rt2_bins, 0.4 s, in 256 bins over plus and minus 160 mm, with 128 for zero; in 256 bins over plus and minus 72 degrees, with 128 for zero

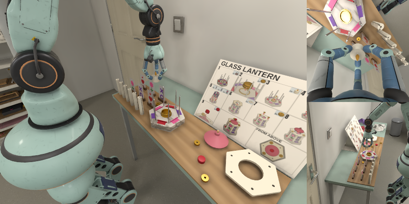R 388 -8 214, 1 1 -100, -26 96 1, 33, tips 0 -24 146, 20 12 145, -22 13 146. Base. Camera 28 -536 513, 44 69 -58, 81 -58 -7

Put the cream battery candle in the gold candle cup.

0 116 66 128 128 128 106 222 128 128 128 129 128 129 127 129 128 128 128 128
